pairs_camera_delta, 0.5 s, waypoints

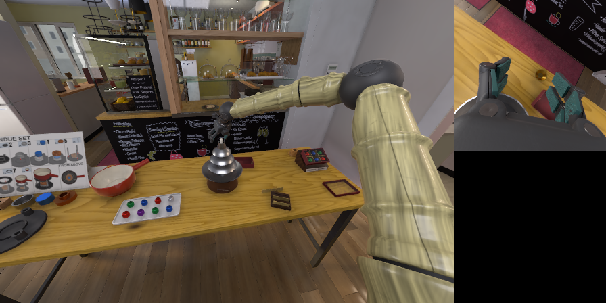R -57 -88 909, -27 44 86, 87 -26 41, 80. Base. Camera 1444, 0 -85 -53

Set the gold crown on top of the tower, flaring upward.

position x=+19 y=+61 z=+157 rotation rx=+0.4 ry=-7.1 rz=-4.1 | base forward=+0 left=+0 turn_left=+0.0
